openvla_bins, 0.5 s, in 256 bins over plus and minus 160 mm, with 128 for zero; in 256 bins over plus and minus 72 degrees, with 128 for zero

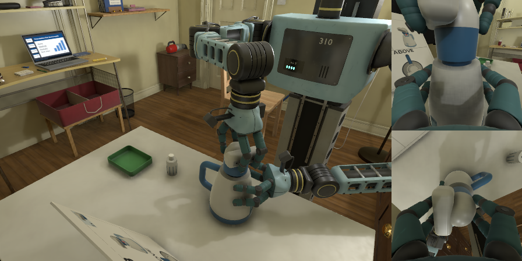R 101 57 547, 0 85 53, -42 -48 77, 58, tips 18 -40 131, 19 35 131, -19 34 131, -19 -42 131. L 103 129 597, -100 0 0, 0 -52 85, 69, tips 19 42 131, 19 -44 131, -19 -56 131, -19 56 131. Base. Camera 522, 1 -85 -52

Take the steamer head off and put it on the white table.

130 126 129 128 83 100 99 128 128 128 128 128 128 128 128 128 128 128 128 128 128 128 128 128 128 126 128 128 128 128 128 128 128 128 128 128 128 128 128 128 128
